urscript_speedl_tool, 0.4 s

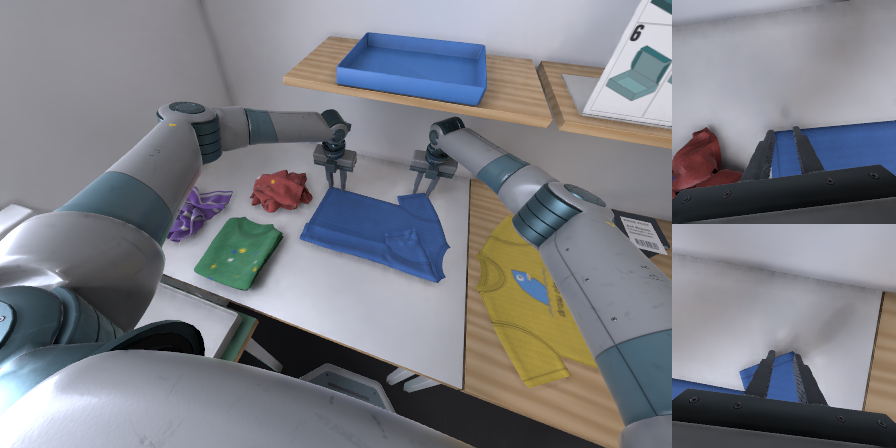R 304 621 625, 5 99 16, 95 0 -32, 33. L 4 621 654, 6 99 16, 95 0 -32, 34. Base. Head 18 52. Camera 1422, 0 79 61, 100 0 0

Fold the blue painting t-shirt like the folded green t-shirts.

speedl(in_tool([-0.009, 0.001, 0.010, -0.02, 0.02, 0.02]), a=5) # right
rq_move(189) # right
speedl(in_tool([-0.004, 0.001, 0.012, 0.00, 0.02, 0.00]), a=5) # left
rq_move(187) # left
set_base([0.000, 0.000, 0.000])
set_head([0.00, 0.00])
